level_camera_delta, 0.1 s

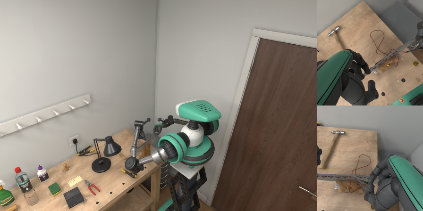R 9 1168 1397, -35 87 -36, -49 16 86, 0, tips 17 39 106, 19 51 109, 7 44 64, -10 43 56, -22 42 51. L -92 1159 1307, 39 90 -18, 56 -39 -73, 6, tips 18 -32 106, 18 -62 108, 6 -43 74, -10 -40 66, -22 -39 59. Base. Camera 1406, 2 52 85, 100 -3 0

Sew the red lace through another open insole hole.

R490495496516492497501t503517489i504484487m500500500r500500500l500500501 L517503508496488500501t500500500i500500500m500500500r500500500l500500500 B500500500
